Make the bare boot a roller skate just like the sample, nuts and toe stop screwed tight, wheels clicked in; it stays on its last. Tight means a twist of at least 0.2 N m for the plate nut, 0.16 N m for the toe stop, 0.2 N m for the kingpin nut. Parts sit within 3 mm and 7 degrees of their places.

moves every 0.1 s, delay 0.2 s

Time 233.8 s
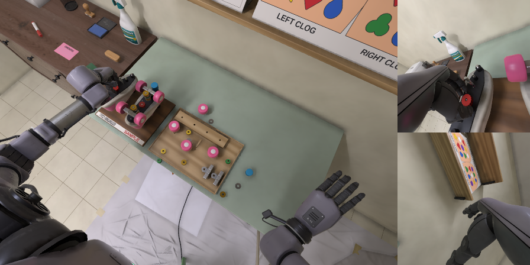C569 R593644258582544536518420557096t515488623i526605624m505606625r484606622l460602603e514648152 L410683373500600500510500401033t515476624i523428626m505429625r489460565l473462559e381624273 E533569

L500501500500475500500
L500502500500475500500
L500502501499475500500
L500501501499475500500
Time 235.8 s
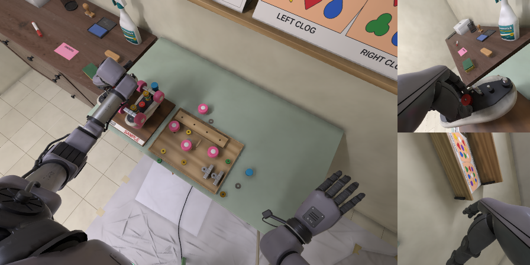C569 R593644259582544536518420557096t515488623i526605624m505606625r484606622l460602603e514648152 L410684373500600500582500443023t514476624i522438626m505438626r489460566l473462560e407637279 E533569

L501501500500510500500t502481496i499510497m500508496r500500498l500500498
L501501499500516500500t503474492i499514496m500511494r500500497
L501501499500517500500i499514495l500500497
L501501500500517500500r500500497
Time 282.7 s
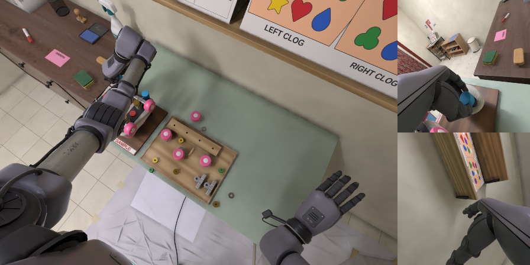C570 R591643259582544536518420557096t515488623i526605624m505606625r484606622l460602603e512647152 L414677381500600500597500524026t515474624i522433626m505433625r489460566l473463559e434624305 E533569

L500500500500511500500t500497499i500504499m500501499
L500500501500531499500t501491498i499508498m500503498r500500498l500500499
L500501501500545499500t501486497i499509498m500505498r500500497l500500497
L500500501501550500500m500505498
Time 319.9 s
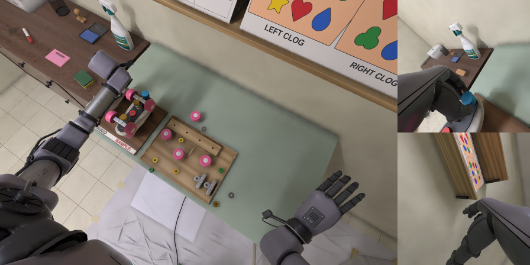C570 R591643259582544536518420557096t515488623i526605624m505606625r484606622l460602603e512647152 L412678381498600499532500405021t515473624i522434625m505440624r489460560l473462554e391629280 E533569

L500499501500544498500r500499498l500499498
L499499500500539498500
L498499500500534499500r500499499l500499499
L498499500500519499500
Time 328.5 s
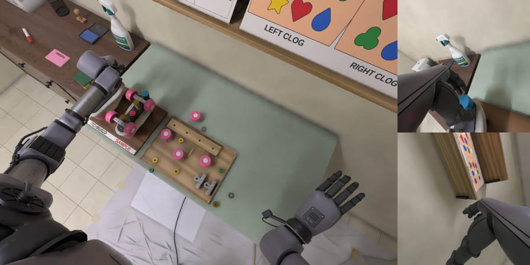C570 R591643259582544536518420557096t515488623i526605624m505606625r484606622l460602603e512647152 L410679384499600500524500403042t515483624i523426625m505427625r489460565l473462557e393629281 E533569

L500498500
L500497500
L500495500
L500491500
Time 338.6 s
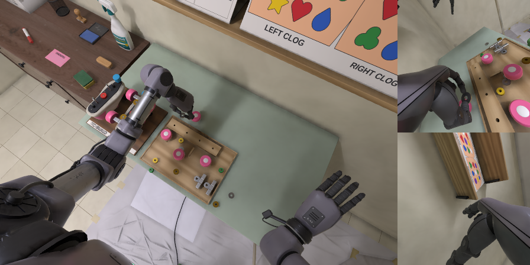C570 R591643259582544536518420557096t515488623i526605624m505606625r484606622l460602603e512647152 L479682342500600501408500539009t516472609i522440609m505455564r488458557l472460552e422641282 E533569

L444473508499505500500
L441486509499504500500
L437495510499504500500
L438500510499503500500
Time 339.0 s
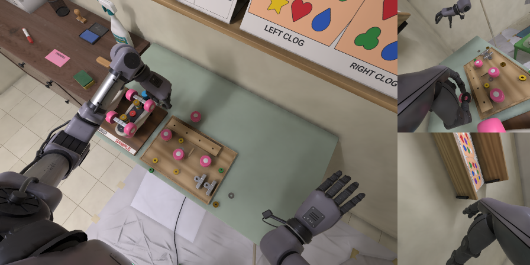C570 R591643259582544536518420557096t515488623i526605624m505606625r484606622l460602603e512647152 L457668345499600501411499546009t515472609i522440609m505455564r488458557l472460552e397627289 E533569

L437501510499503500500
L437503509500504500500t500496498i500503499
L438506509500504500500
L439508509500504500500
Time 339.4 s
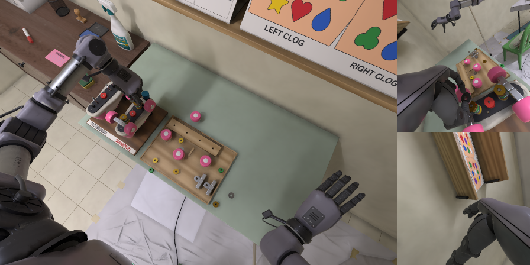C570 R591643259582544536518420557096t515488623i526605624m505606625r484606622l460602603e512647152 L429668349500600500414500551009t515472609i522440609m505455564r488458557l472460552e381611290 E533569

L440508510500504501500t500495498i500504499
L449506508500503501500
L458506506500503501500
L470505504
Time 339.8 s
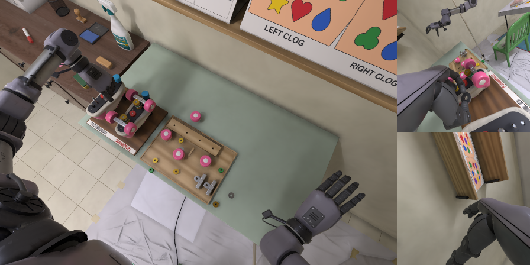C570 R591643259582544536518420557096t515488623i526605624m505606625r484606622l460602603e512647152 L403671354500600500417500556009t515471608i522439610m505455564r488458557l472460552e380607293 E533569

L481503503500502501500
L491502502
L498501500
hold
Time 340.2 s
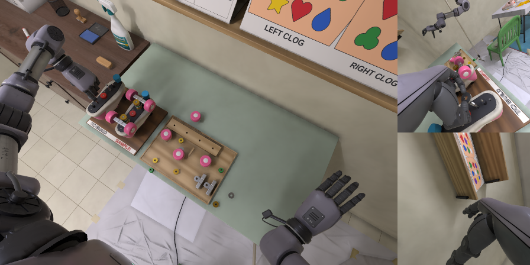C570 R591643259582544536518420557096t515488623i526605624m505606625r484606622l460602603e512647152 L391673355500600500419500558009t515471608i522439610m505455564r488458557l472460552e383607296 E533569

Li500505498
hold
hold
L500500501
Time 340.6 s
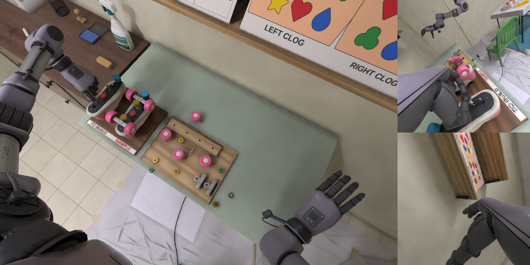C570 R591643259582544536518420557096t515488623i526605624m505606625r484606622l460602603e512647152 L391673355499600500419500558009t515471608i522440610m505455564r488458557l472460552e383607296 E533569

hold
L501499501
hold
L500500500
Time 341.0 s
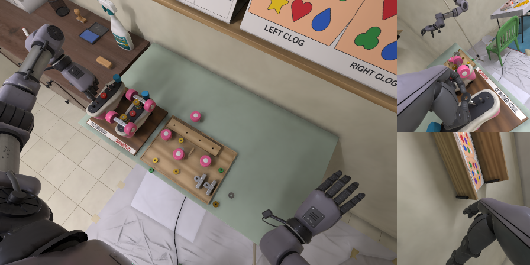C570 R591643259582544536518420557096t515488623i526605624m505606625r484606622l460602603e512647152 L391673356499600500419500558009t515471608i522440611m505455564r488458557l472460552e384607296 E533569

hold
L500501500
L500504500500499500500
L501505501
L501506501
L500506500t501496499i500506497
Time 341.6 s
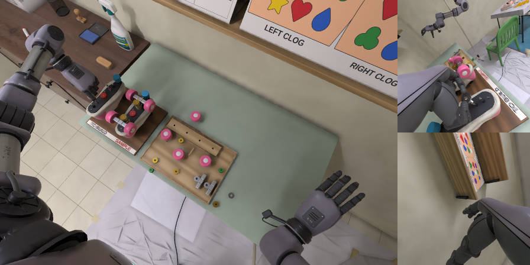C570 R591643259582544536518420557096t515488623i526605624m505606625r484606622l460602603e512647152 L391674356499600500418500558009t515471608i522440611m505455564r488458557l472460552e385608296 E533569

L500505500
L500505500
L500505500
L500506500
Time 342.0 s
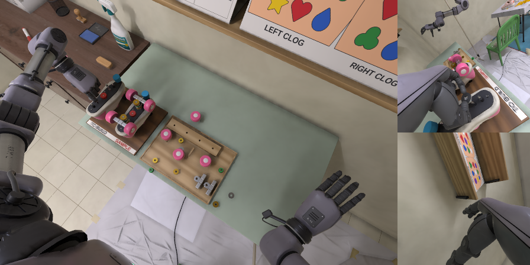C570 R591643259582544536518420557096t515488623i526605624m505606625r484606622l460602603e512647152 L391676356499600500418500558009t515471609i522440610m505455564r488458557l472460552e386609297 E533569

L500506500
L500505500
L500505500
L499505500
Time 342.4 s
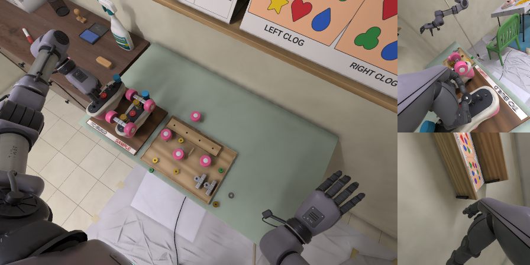C570 R591643259582544536518420557096t515488623i526605624m505606625r484606622l460602603e512647152 L391679356499600500418500558009t515471609i522440610m505455564r488458557l472460552e388610297 E533569

L500506500
L500506500
L500506500
L500505501
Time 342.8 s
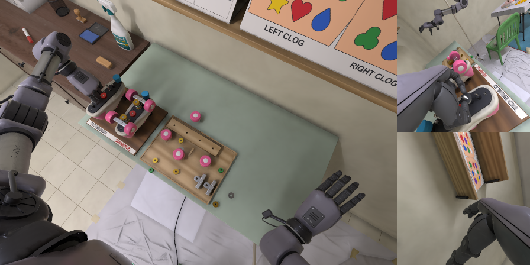C570 R591643259582544536518420557096t515488623i526605624m505606625r484606622l460602603e512647152 L391681356500600500418500558009t515471609i522440610m505455564r488458557l472460552e390611298 E533569

L500505500
L500505500
L499505500
L500505500
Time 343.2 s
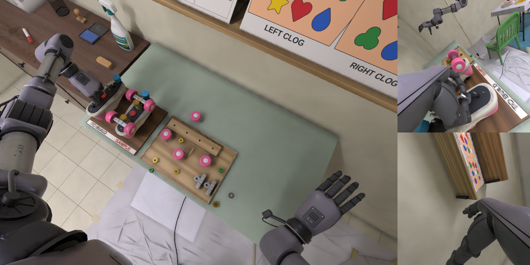C570 R591643259582544536518420557096t515488623i526605624m505606625r484606622l460602603e512647152 L391683356499600500418500558009t515471609i522440610m505455564r488458557l472460552e392612299 E533569

L500505500
L500506500
L500506500
L500505500
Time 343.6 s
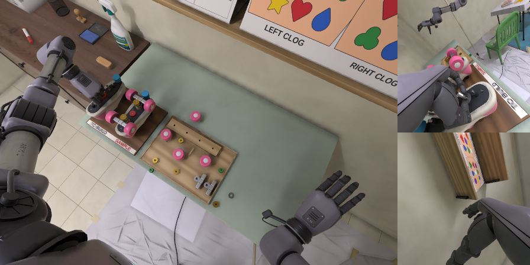C570 R591643259582544536518420557096t515488623i526605624m505606625r484606622l460602603e512647152 L391686356500600500418500558009t515471609i522440610m505455564r488458557l472460552e395613301 E533569

L499504500
hold
L500500500
hold
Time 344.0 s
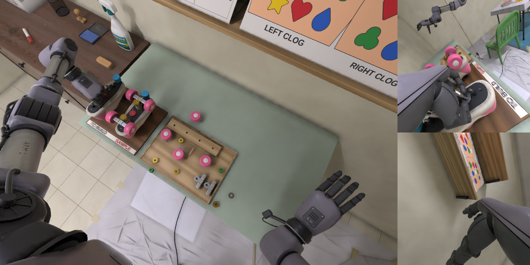C570 R591643259582544536518420557096t515488623i526605624m505606625r484606622l460602603e512647152 L391687356500600500418500558009t515471609i522440610m505455564r488458557l472460552e397613302 E533569

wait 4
Lt501497499i500503498
Lt500499500i500501500
Lt500501500i500499500
hold
Lt500502500i500498500
Lt500502500i500497500m500500501r500500501l500500501
Lt500505500i500493500m500501505r500501504l500501503
Li501493500m500500506r500501505l500502505
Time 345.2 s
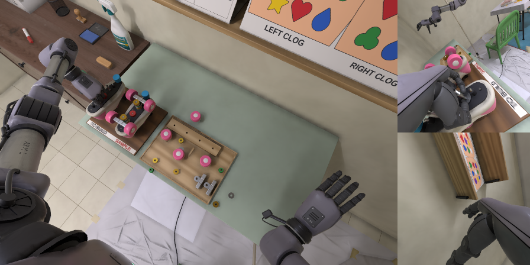C570 R591643259582544536518420557096t515488623i526605624m505606625r484606622l460602603e512647152 L391687356499600500418500558011t515473609i522439610m505455564r488458557l472460552e396613302 E533569

Lm500500506r500501506l500502505
Lt501500500m500500505r500501505
L500499500l500500502
hold
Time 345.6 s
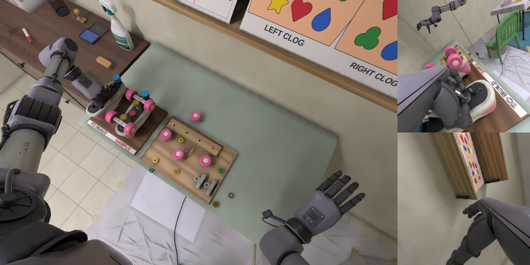C570 R591643259582544536518420557096t515488623i526605624m505606625r484606622l460602603e512647152 L391687356499600500418500558019t515477609i523432610m505456571r489460563l473462558e396613302 E533569

L500497500m500500501l500500501
L500491500
L499484500
L499477500
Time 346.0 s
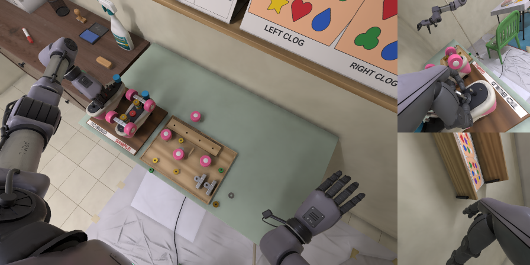C570 R591643259582544536518420557096t515488623i526605624m505606625r484606622l460602603e512647152 L391686356499600500418500558018t516476609i523431610m505456574r489460566l473462559e394613300 E533569

L500476500500500499500
L500481500
L501488500
hold
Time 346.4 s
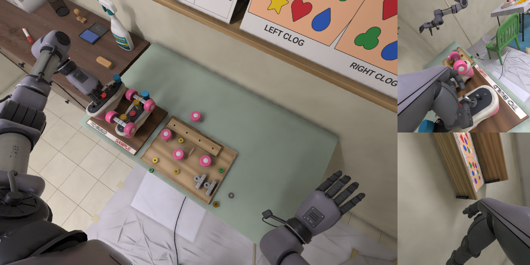C570 R591643259582544536518420557096t515488623i526605624m505606625r484606622l460602603e512647152 L391677356499600500418499558018t516476609i523431610m505456574r489460566l473462559e386609297 E533569

hold
hold
hold
Lt500502503i500497504m500500503
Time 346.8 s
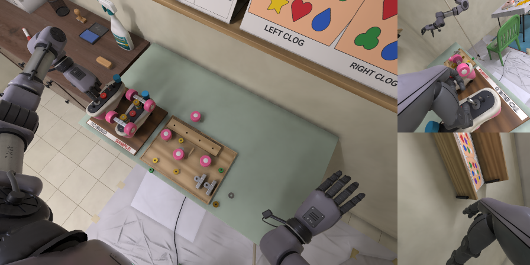C570 R591643259582544536518420557096t515488623i526605624m505606625r484606622l460602603e512647152 L391675356500600500418500558018t516476609i523431610m505456574r489460566l473462559e385608297 E533569

Lt499510511i501486513m500497520
Lt499524515i502473515m500476542
Lt500529511i503469508m500453544
Lt500525504i502481502m500449529
Lm500462509
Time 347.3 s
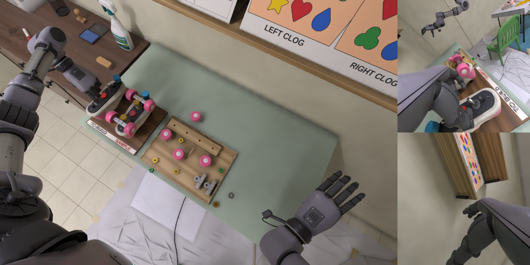C570 R591643259582544536518420557096t515488623i526605624m505606625r484606622l460602603e512647152 L391675356500600500418500558050t515493622i524409625m505446607r489460566l473462559e385608297 E533569

Lt500506499i500497500m500478502
hold
hold
L502496505t500494502i500502501m500503500
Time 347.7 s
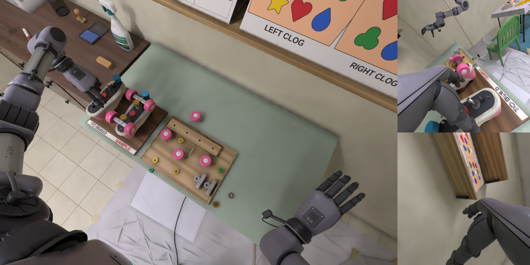C570 R591643259582544536518420557096t515488623i526605624m505606625r484606622l460602603e512647152 L391675356500600500418500558096t515512623i526396625m505396625r489460566l473462559e385608297 E533569

L506491511t500490501i499506500m500507499
L513486516t500488501i499509500m500510499
L519483518t500489500i499509500m500511500
L532485510t500490500i499509500m500511501
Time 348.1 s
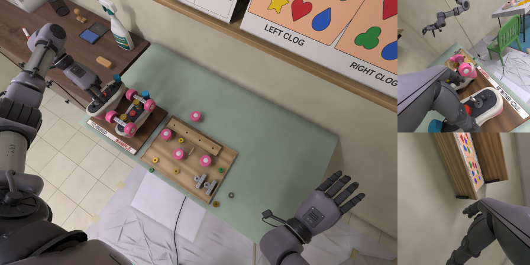C570 R591643259582544536518420557096t515488623i526605624m505606625r484606622l460602603e512647152 L393672359500600500418500558090t515504625i525401626m505399625r489460566l473462559e390608300 E533569

L545490497t500489500i499510500m500511500
L550496483t500489500i499511500m500511500
L552499476t500489500i499511500m500511500
L552500473t500490500i499511500m500511500
